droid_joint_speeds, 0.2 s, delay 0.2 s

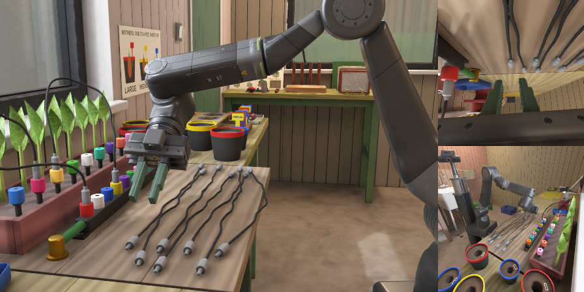R joints 13 37 64 52 82 78, 634 5 69, 19 76 -62, -98 21 -4, 24. Torso joints 227. Base. Camera 522 716 314, -2 -98 -22, -100 2 0

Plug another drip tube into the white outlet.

[0.00, 0.01, 0.02, 0.02, -0.02, -0.04, 0.78, 0.000, 0.000, 0.000, 0.00]
